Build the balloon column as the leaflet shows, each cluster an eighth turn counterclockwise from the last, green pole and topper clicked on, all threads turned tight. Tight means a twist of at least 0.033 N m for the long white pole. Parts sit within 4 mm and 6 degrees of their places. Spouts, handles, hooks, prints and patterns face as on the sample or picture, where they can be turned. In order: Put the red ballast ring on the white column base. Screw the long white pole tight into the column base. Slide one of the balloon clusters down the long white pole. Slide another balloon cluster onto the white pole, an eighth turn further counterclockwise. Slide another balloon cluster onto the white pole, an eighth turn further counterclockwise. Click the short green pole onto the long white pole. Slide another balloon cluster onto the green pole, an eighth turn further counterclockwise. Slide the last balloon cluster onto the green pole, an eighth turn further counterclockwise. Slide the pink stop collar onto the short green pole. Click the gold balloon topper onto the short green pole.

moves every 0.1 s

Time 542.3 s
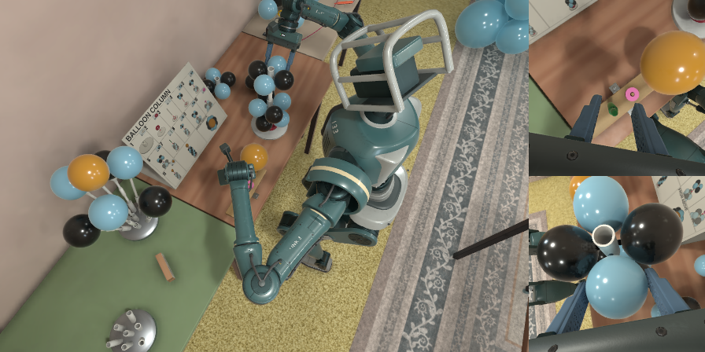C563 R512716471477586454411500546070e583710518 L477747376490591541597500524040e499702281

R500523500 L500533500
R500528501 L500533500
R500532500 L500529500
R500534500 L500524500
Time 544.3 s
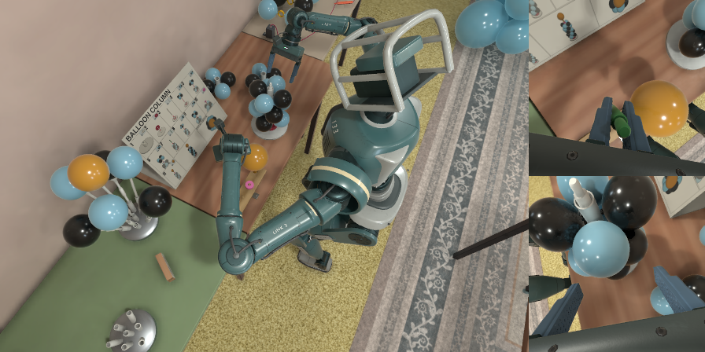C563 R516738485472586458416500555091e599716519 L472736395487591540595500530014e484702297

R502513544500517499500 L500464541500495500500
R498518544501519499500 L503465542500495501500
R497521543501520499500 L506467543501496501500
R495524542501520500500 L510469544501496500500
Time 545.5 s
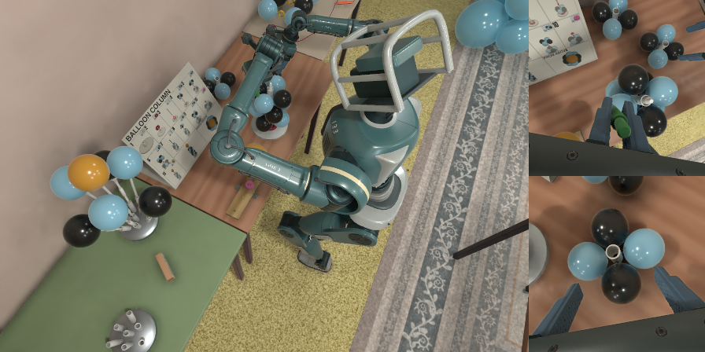C563 R511760523455588483465500594091e609718518 L494705449479591537587500549014e477678361

L531490539501496500500
L526493531501497500500
L518495521500498500500
L509497510
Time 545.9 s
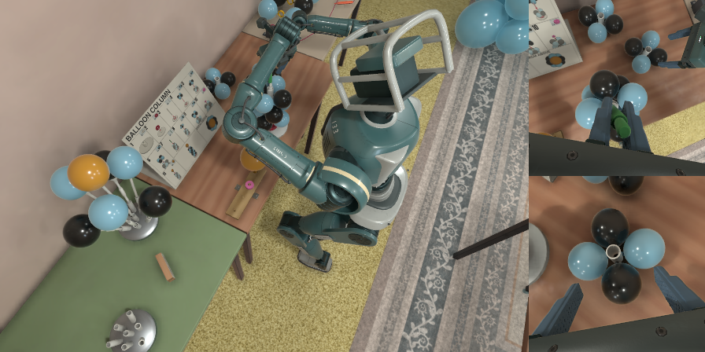C563 R511760523455588483465500594091e609718518 L504702461478591536585500552014e485673376

L503499503501499500500
L500500500
hold
L499501500
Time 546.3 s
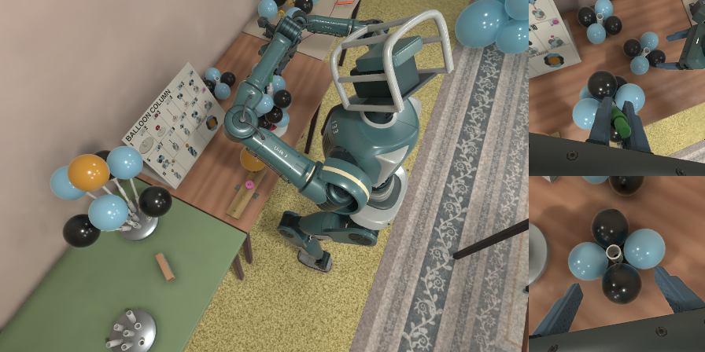C563 R511760523455588483465500594091e609718518 L504702461477590537585500553014e485673377

L499505500
L500509500
L500511500
L500510500
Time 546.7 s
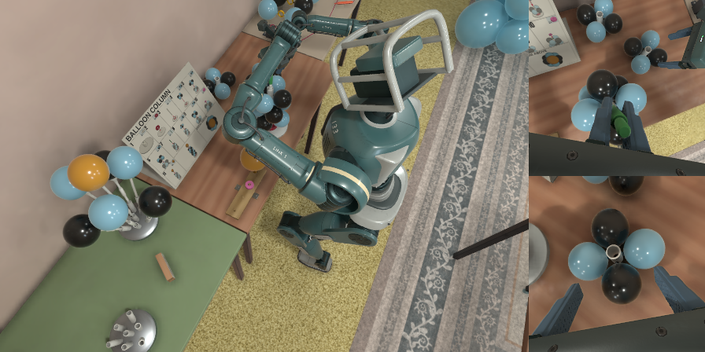C563 R511760523455588483465500594091e609718518 L504706461477590537585500553014e485674376

L500509500
L500507500
L500506500
L500506500
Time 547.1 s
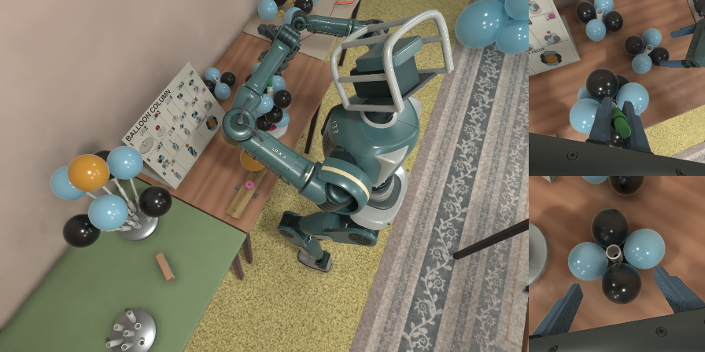C563 R511760523455588483465500594091e609718518 L504708461477590537585500553014e484676376

L500508501499500500500
L500513501498500500500
L499519501497501499500
L499523501
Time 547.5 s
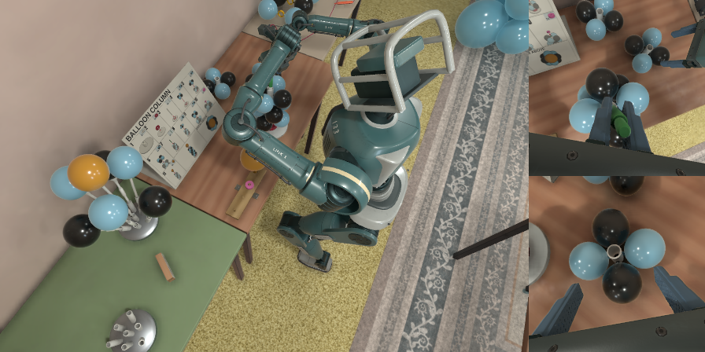C563 R511760523455588483465500594091e609717518 L504709461477590536585500553014e484676377

L498523501
L499523502497500499500
hold
hold
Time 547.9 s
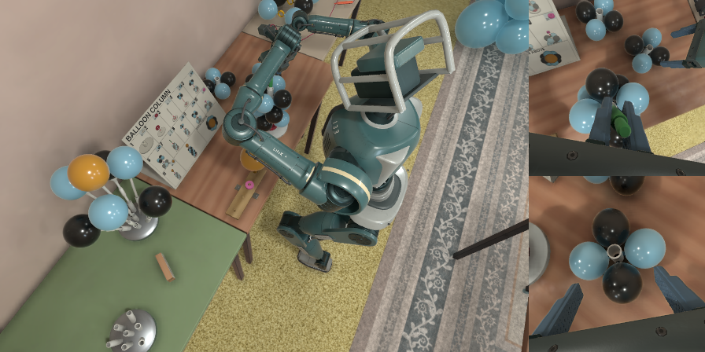C563 R511760522455588483465500594091e609718518 L504709462477590536585500553014e484676377

R499512502 L499517501498500499500
R499524502 L499510500
R499533501 L499504500499500500500
R499533500 L499499500
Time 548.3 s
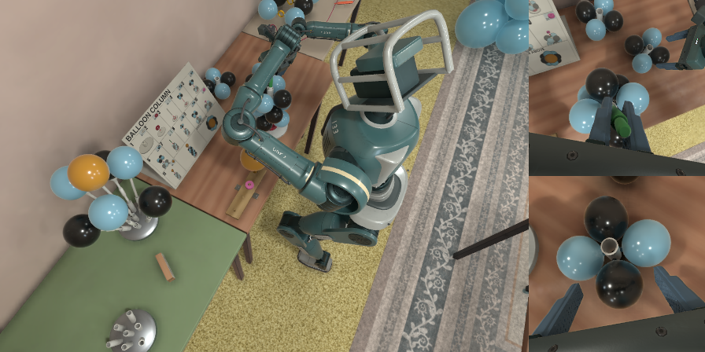C563 R511770523455588483465500594091e609720518 L504709461477590537585500553014e484676377

R500529500 L500498500500500500500
R500523500500500500477
R500513500
R500506500
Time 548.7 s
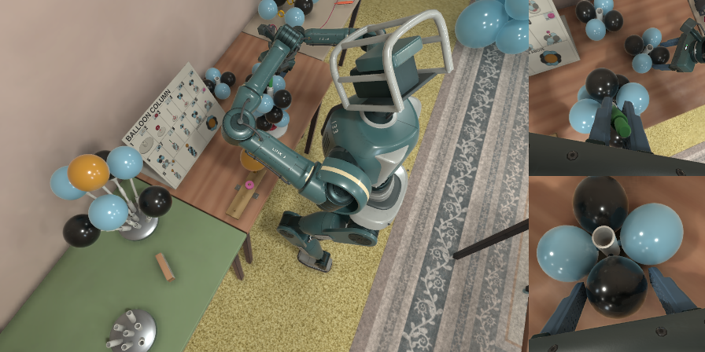C563 R511778523455588483465500594074e608723517 L504709462477590536585500553014e484676377

hold
hold
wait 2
R501494500 L500498499500500500525
R501486499
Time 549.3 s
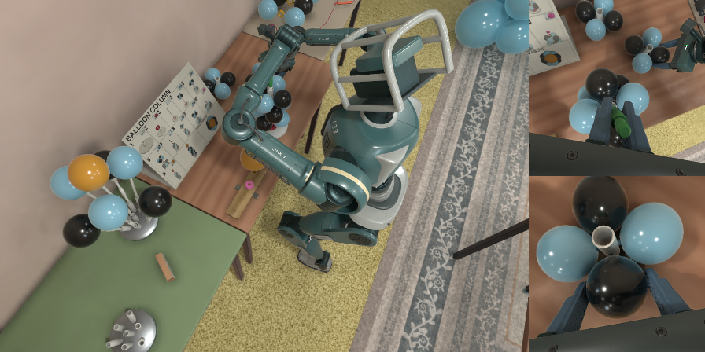C563 R511778523456588483465500594070e608723517 L504708462477590537585500553018e484676376

R500474499
R501467499 L500501500
R502460498
R503458496500501500500 L501500499500501501500
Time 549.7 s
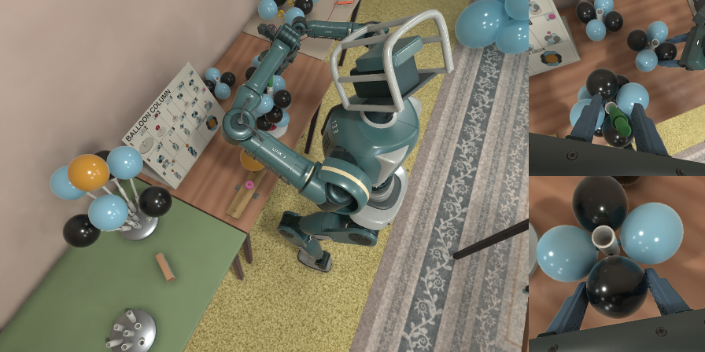C563 R512764522455588483465500594070e610719518 L504708461477590536585500553039e484676376

R504458495 L505496492
R505459494 L509491483500500500515
R506459493 L512487472500501500500
R507459492500501500500 L510486462500502500500
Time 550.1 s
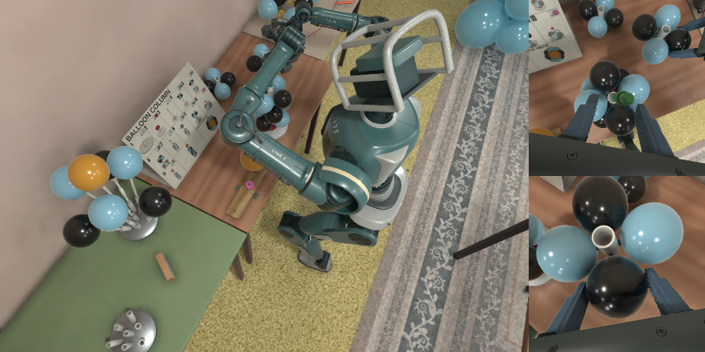C563 R514747520455588484466500594070e611714519 L507705455477590537586501552052e483674372

R507459490 L501491455501505500500
R508460489e500486502 L491497451502507500500
R508461488 L481505452503509500500
R509461487499501500500 L476510454502509500500
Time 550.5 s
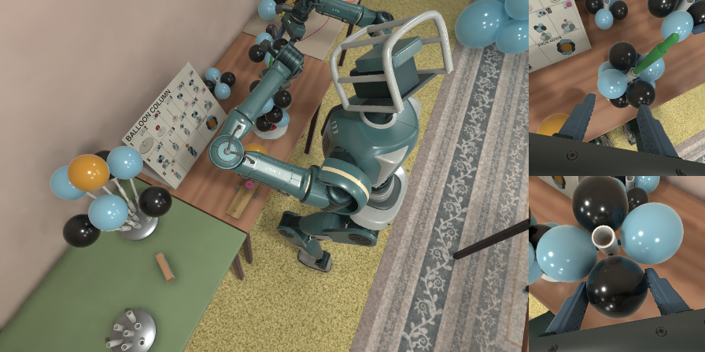C563 R517730515455588484466500594070e612709519 L505703436480589542590499543054e476677354

R509461485 L472515456502509500500
R509462485 L471519458502510501500
R509463483 L471522460503510501500
R510464482500501500500 L471524462503509500500e508528438
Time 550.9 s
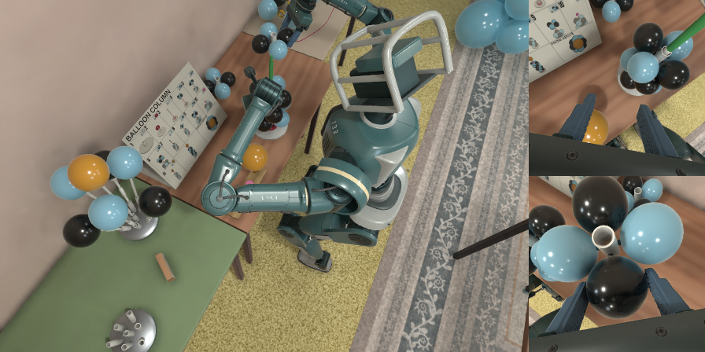C563 R521714509455588484467500594070e609706520 L493710418486587548595499530054e473690328

R510465480 L472526464502509500500
R509465478 L473529464502509501500
R508467476 L475532465503509501500
R507467474 L477534466503509501500
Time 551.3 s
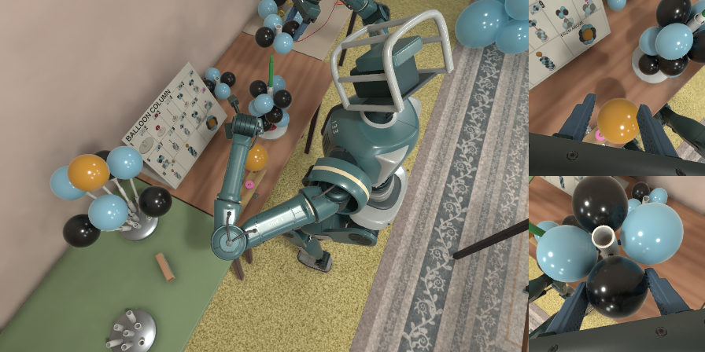C563 R525700500455588484468501595070e604701521 L482723403492585553598499518054e480701304

R506469472500501500500e483484500 L482537467503509501500
R504472470e481481499 L486540468503510501500
R500475467e483477498 L492543470502510500500
R496479464e482473496 L498545472502509500500
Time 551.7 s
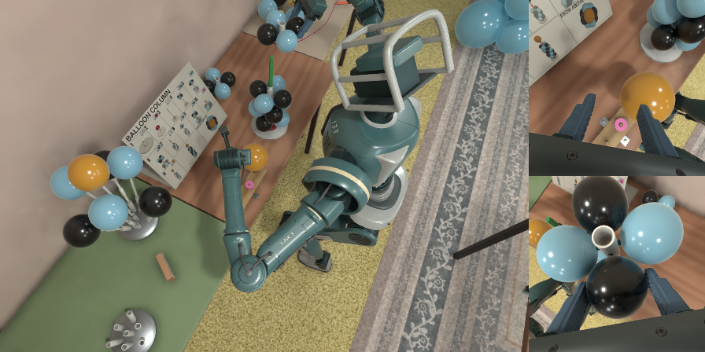C563 R527689489454588485469500595070e596694520 L476737391497582557600499506054e493705287

R492483463500501500500e481474495 L505547475503509501500
R489487463e476479494 L512547477503509501500
R486491464 L517546480502508501500
R485495468499500500500 L520543483501506501500
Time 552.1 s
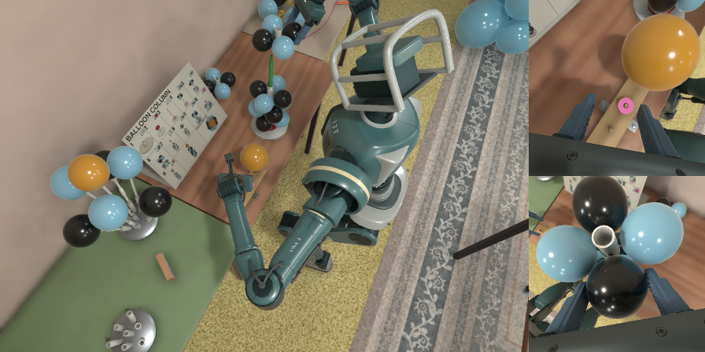C563 R522682471455588485469501595070e587684518 L479759380505580560600500492054e503705278

R487497476 L517534487
R491498484 L512524491
R496499492 L507512496
hold
